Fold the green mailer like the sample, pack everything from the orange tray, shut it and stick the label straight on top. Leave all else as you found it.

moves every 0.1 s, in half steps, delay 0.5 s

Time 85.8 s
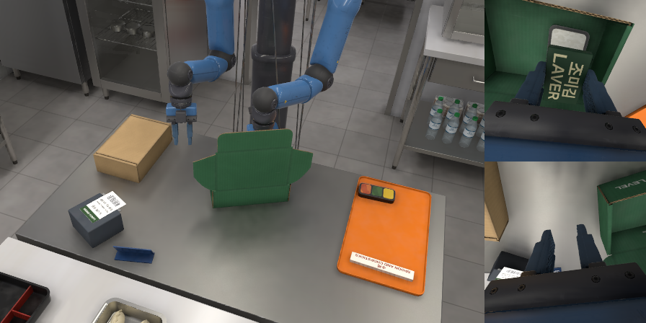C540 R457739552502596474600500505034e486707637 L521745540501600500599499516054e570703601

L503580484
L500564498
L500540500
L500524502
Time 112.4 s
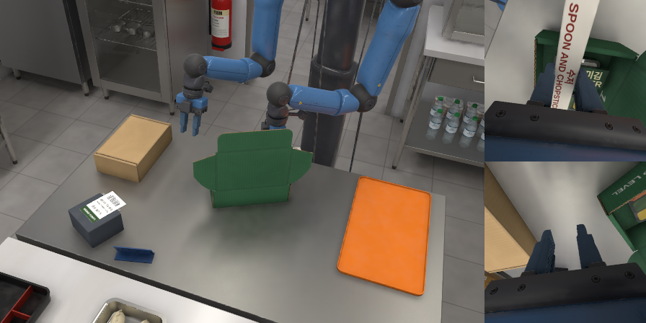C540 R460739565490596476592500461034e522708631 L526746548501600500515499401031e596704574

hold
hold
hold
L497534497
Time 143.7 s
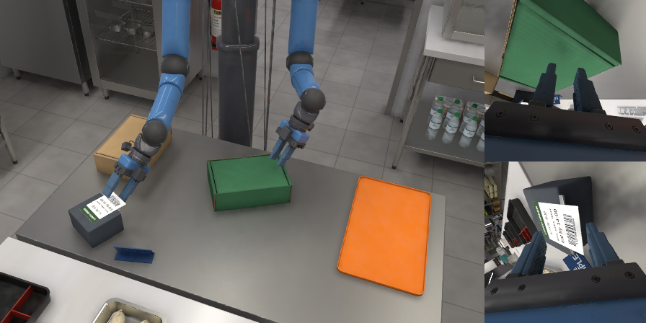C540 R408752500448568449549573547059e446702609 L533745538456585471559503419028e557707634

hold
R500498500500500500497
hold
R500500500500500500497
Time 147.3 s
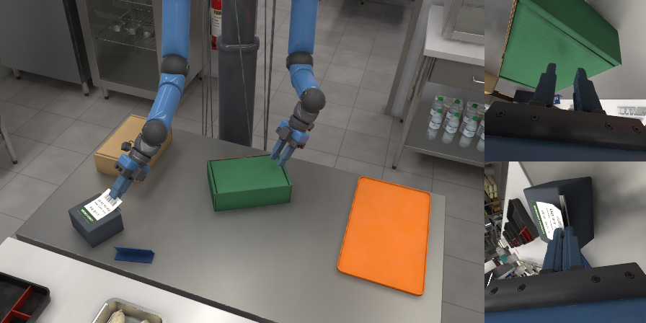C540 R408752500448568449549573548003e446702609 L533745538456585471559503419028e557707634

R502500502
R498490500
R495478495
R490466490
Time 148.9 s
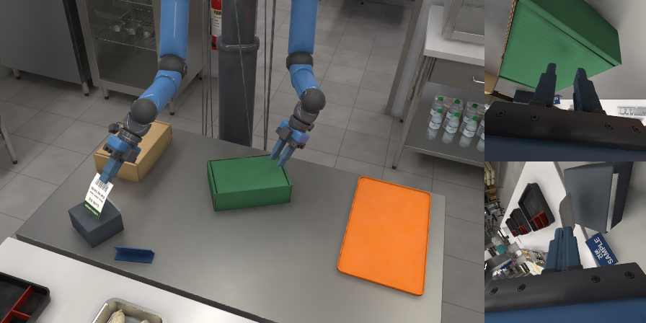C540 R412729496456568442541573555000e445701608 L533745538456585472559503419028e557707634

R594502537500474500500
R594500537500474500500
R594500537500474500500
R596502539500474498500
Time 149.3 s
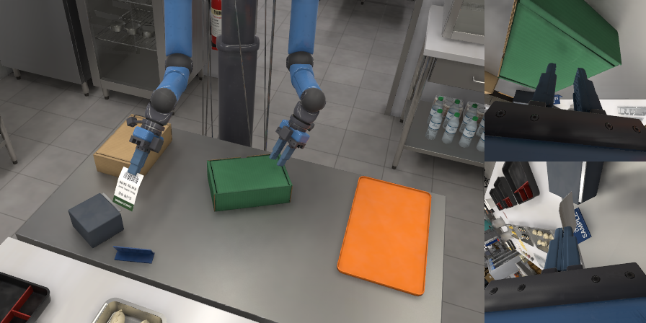C540 R430729504467568434531573561000e449705621 L533745538456585471559503419028e557707634

R596502539500474498500
R594500539500474500500
R594500539500474500500
R594502539500474500500
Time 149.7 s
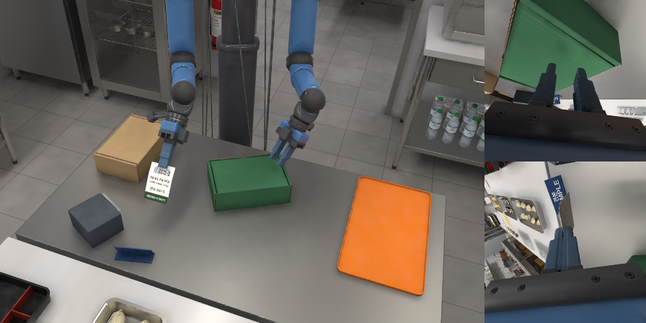C540 R452729512480568429518574565000e451707630 L533745538456585471559503419028e557707634

R594500539500474500500
R596500539500474498500
R596502539500474498500
R594502539500476500500
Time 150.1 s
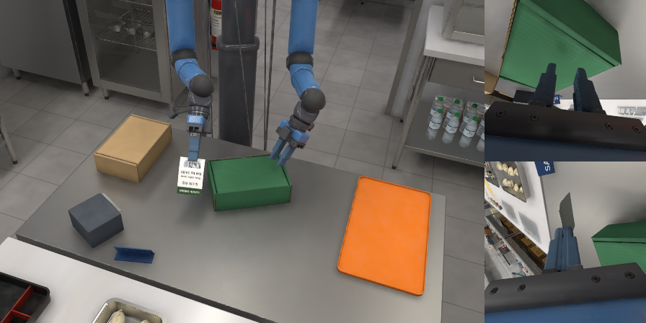C540 R476730521497568427503573568000e450708637 L533745538456585471559503419028e557707634

R591500540500486500500
R584498537
R553500522
hold
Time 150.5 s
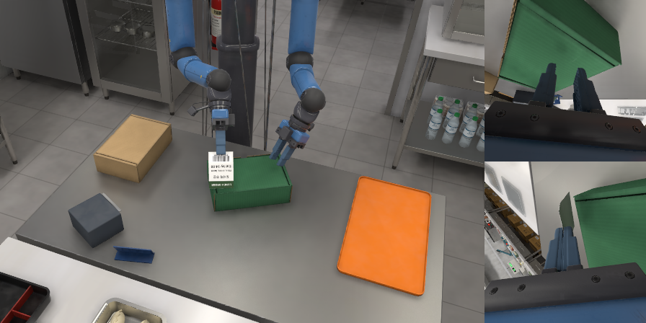C540 R497730530511568427490573567000e450708639 L533745538456585471559503419028e557707634

R500500500
hold
hold
hold
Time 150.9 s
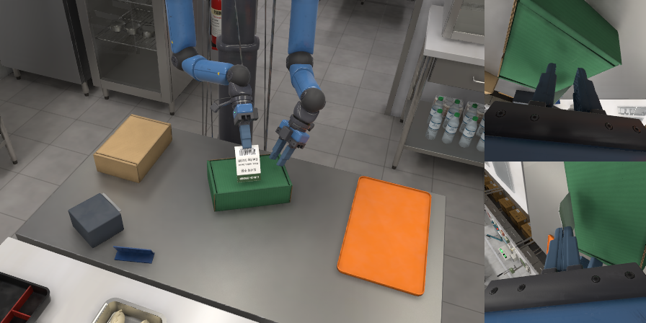C540 R511730536513568428487574566000e452708638 L533745538456585471559503419028e557707634

R500498500
R500498502
hold
hold
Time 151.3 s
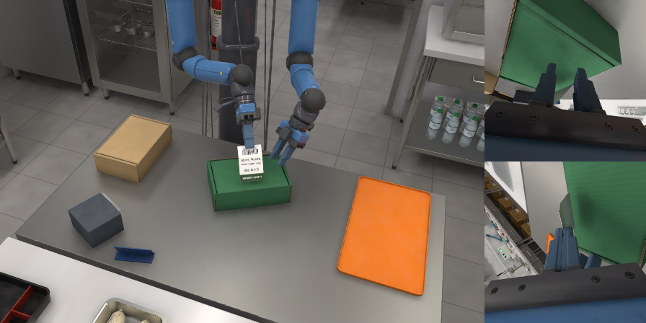C540 R511730536514568428487573567000e452708638 L533745538456585471559503419028e557707634

hold
R500514498502498500500
R500530498
R498528500
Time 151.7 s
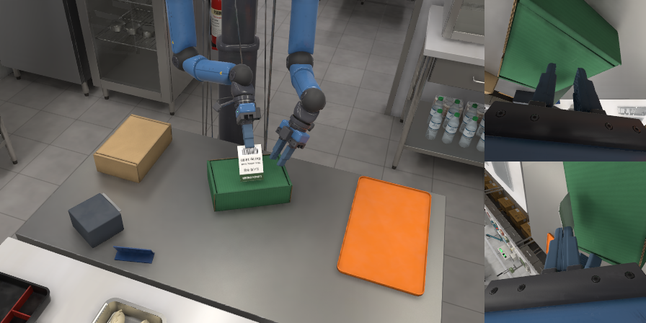C540 R511730536514568428487573567000e452708638 L533745538456585471559503419028e557707634

R498520502
R498518510
R496522520
R495526523
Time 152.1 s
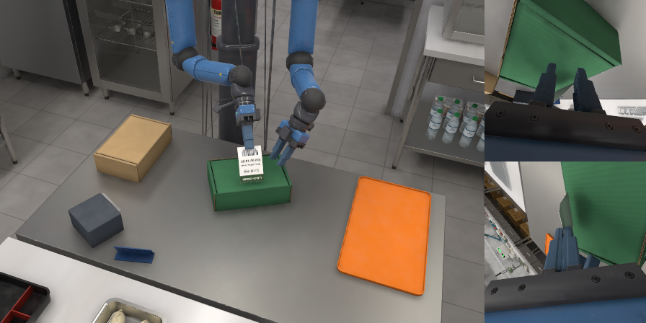C540 R511733536514569429487573567000e452708638 L533745538456585471559503419028e557707634

R497528524 L496500499500502500500
R496530520 L475502491498514502500
R497532516 L453502482495526503500
R498532510 L444502477495530503500
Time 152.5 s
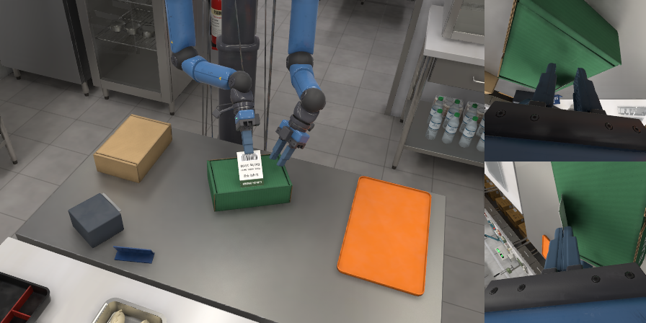C540 R510739539514569429487573567000e450708640 L533745538456585471559503419028e557707634

R498530508 L444504477495532503500
R499526506 L443504479495532503500
R499520504 L449502481495528503500
R500512502 L468502489497518503500
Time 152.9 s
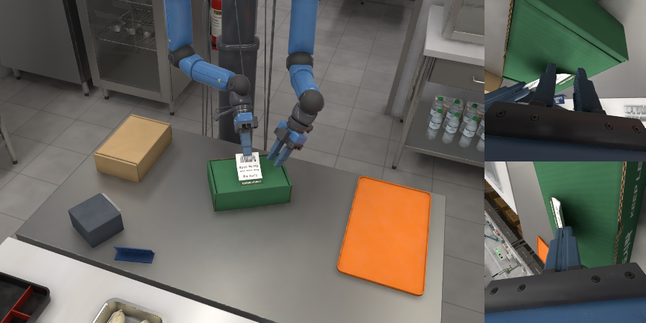C540 R510744542514568428487573567000e447708643 L528746536452584475550503414028e556706630

L490506498
L500520500
L502532500
L502530500
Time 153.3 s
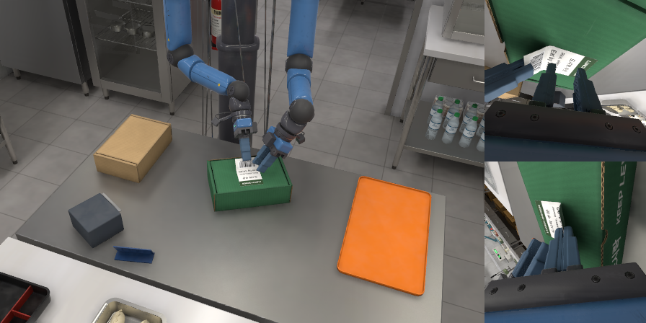C540 R510750543515568428487573567000e446708644 L514747531445582485527500404028e554704620

L502522498
hold
L500510500
hold
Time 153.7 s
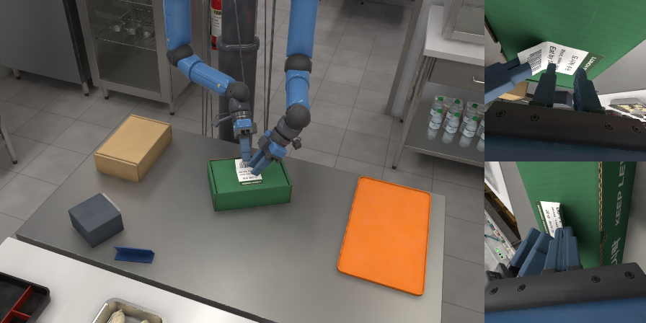C540 R510750543515567428487574566000e446708644 L514752531444582485526500403028e554703619

hold
R500506502504500501516
hold
hold
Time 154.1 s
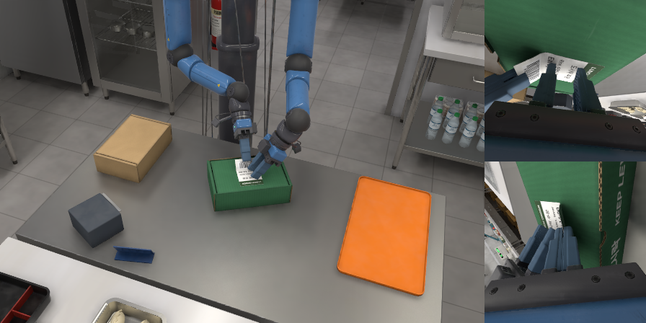C540 R510750543515567427487574566000e446708644 L514752531444581485526499403028e554703619

hold
hold
hold
hold
hold
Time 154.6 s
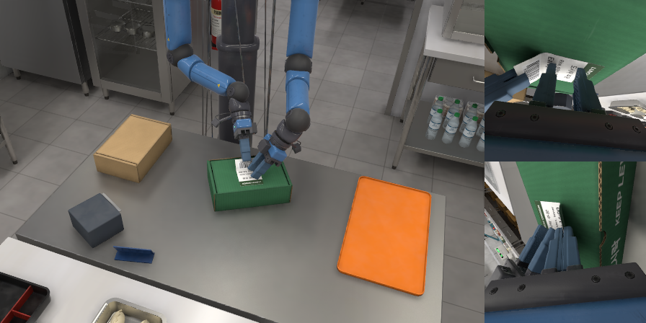C540 R509751544515568428487573567016e446708644 L514752531444581485526500403028e554703619

hold
hold
R501500496
R501502494
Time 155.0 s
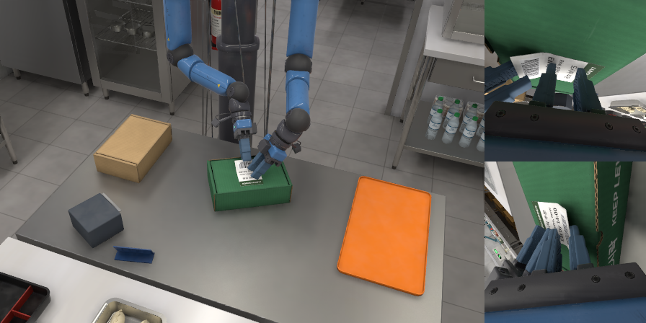C540 R509751544514568428487573567016e446708644 L514752531444581484526499403028e554703619

hold
hold
hold
R494496525510500502500
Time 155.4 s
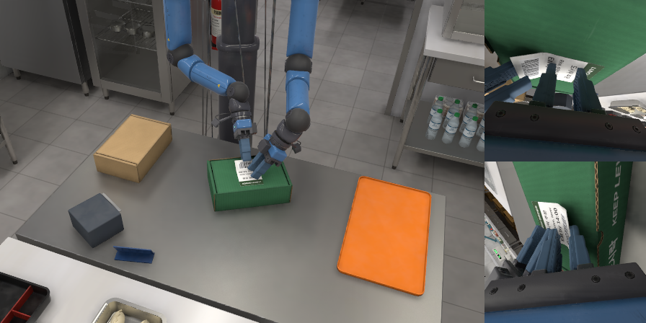C540 R509751544514568428487573567016e447708644 L514752531444581484526499403028e554703619

R487488548518500504500 L500506500
R477470538514500503500 L500488500
R468452517 L499470506
R461434508502506498500 L492468535
R456426507505514495540 L486484563
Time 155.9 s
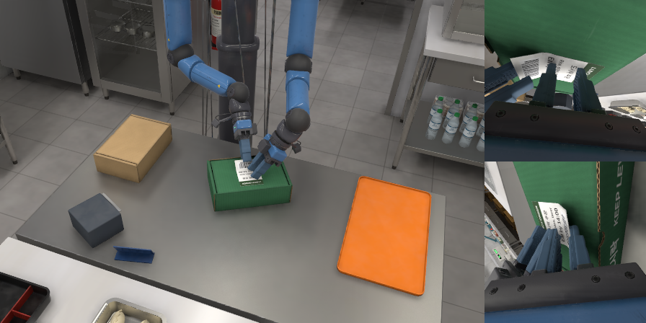C540 R509751544514569429487572568016e446708644 L514752531444581484526499403028e554703619

R439438507508522490540 L489510549
R421456507511530488540 L498528518
R413468506513532488540 L500532502
R411470503513532487540 L500524498
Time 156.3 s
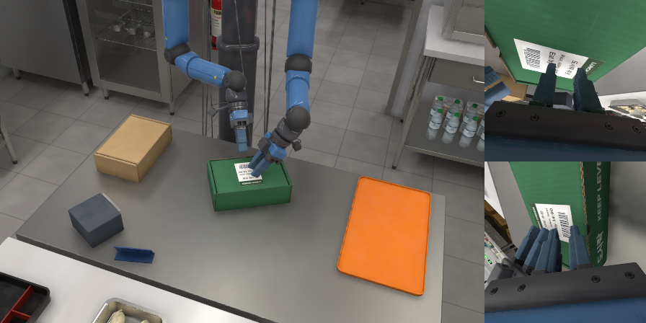C540 R504743551513575435486566574016e442707649 L514748532444582485526500404028e554704622

R411470505513534487540 L500514498
R419470507513532488540
R450482503508518493531
R484496499502506498500
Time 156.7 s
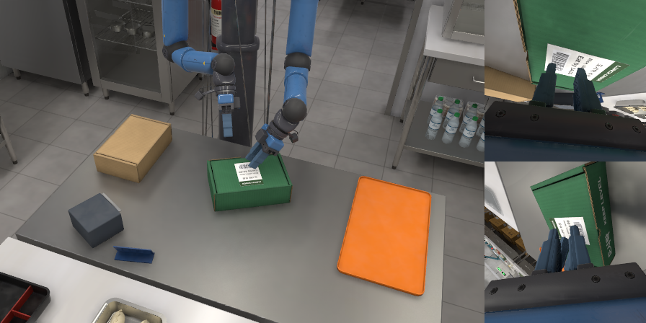C540 R489730553508578438505561579027e441707653 L512751540444582485526500403028e554706628

hold
hold
L515474507502494498500
L532442515505486497540
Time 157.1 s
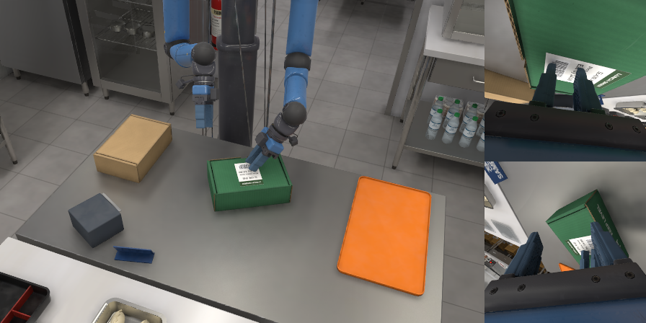C540 R470723555502583445530552580092e444706656 L512753540444582484526499403028e554706628

L551440528507478495540
L569456540510470494540
R500498502 L578464546510466494540
L580468546510466494540
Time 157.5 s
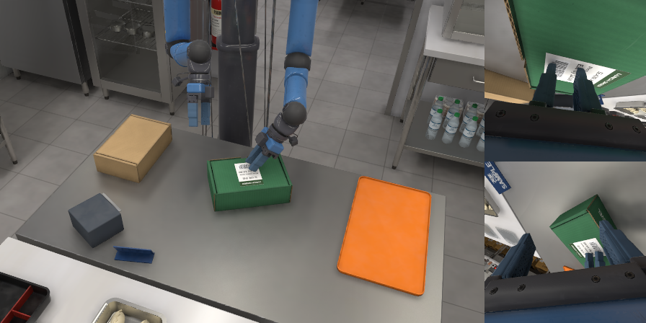C540 R470723555502584445530552580094e443707656 L513752541444582484527500404028e555706630

L580468544511466494540
L575470541509468496532
L546482524505482497500
L515494507502494498500
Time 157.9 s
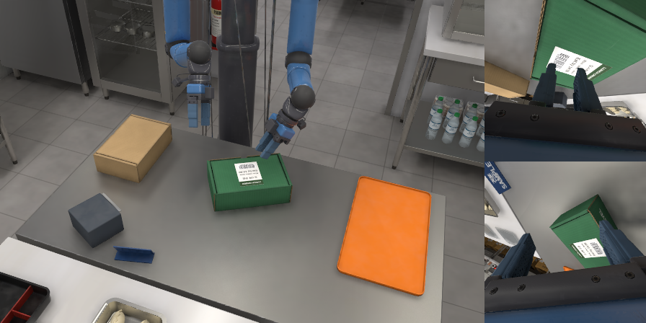C540 R470724555502584445530552580094e444707656 L525741547451585479544503410041e556707639

hold
hold
hold
hold
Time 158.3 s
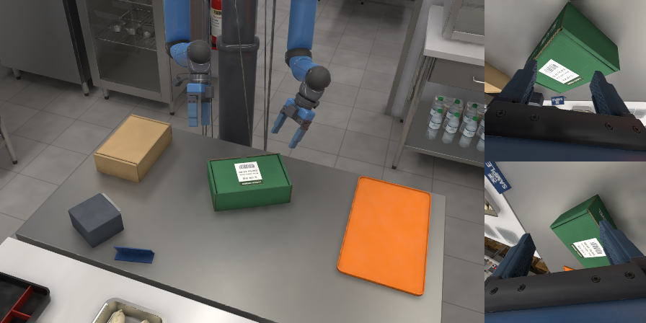C540 R470723555502584445530552580094e444707656 L542734556459587473564507424092e557708647

hold
hold
hold
hold
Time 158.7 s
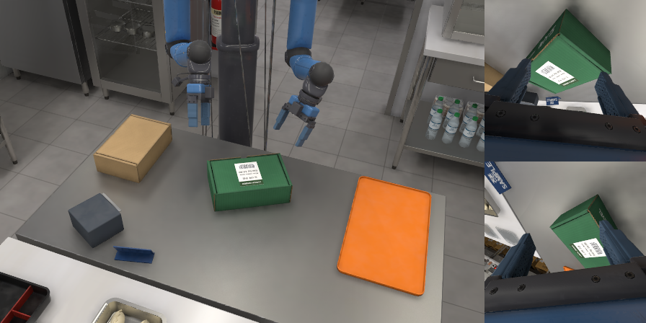C540 R470723555502584445530552580094e444707656 L542734556460588474565507424094e557708647

hold
hold
hold
hold
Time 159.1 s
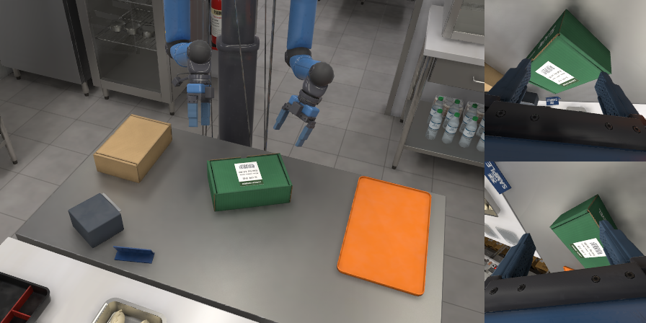C540 R470723555502584445530552580094e444706656 L542734556460588474565507424094e557708647

hold
hold
hold
hold
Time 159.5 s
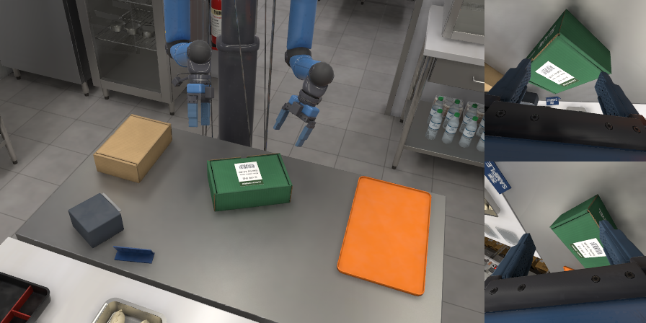C540 R470723555502584445530552580094e444706656 L542734556460588474565507424094e557708647

done
